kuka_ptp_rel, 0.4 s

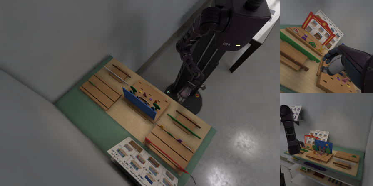R joints -21 13 -18 121 -42 -67 64, 356 -194 993, 25 -15 -96, 79 -54 29, 16, tips 12 25 105, 20 54 106, 5 54 105, -8 34 55, -18 33 50. Torso joints 915. Base. Camera 782 -425 1953, -42 -6 -90, -14 99 0

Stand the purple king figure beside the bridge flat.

PTP_REL {A1 0.04, A2 -0.10, A3 -0.19, A4 -0.50, A5 -0.34, A6 0.25, A7 0.39}
GRIP(16.4)
SET_torso({t1 -37.8})
